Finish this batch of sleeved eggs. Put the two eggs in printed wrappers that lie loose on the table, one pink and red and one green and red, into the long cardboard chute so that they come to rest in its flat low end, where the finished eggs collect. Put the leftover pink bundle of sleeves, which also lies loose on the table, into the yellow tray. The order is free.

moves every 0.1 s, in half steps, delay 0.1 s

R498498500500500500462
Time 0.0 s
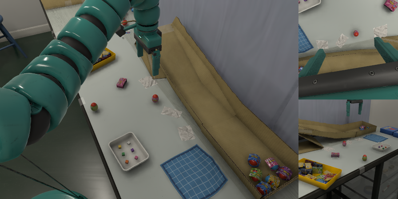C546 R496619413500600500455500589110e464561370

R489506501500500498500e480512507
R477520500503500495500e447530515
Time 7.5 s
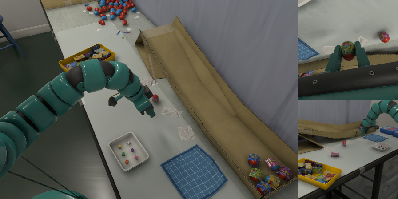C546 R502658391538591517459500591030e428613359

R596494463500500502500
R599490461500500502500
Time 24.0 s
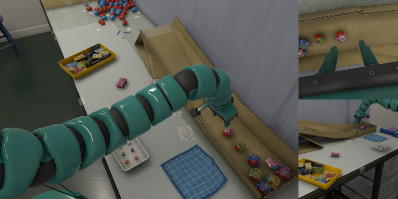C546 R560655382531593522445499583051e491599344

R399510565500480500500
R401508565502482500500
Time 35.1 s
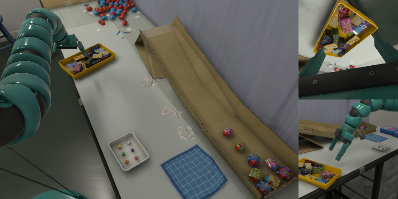C546 R406648473499588547400500498110e416586388

hold
hold
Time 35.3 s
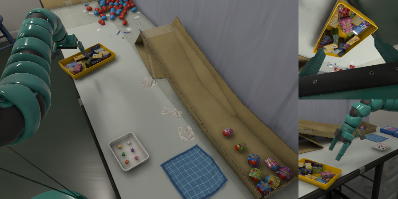C546 R406648473499588547400500498110e416586388

done
